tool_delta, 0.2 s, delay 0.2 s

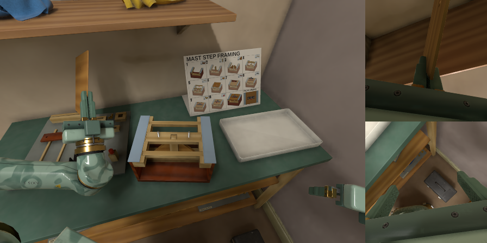R 412 445 144, 14 91 40, 94 1 -34, 110. L -259 264 348, -17 -55 81, -75 -46 -47, 2. Base. Head 20 46. Camera 548, 0 72 69, 100 0 0

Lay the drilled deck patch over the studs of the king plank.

R500500500 L438462420535451507498 B500500500
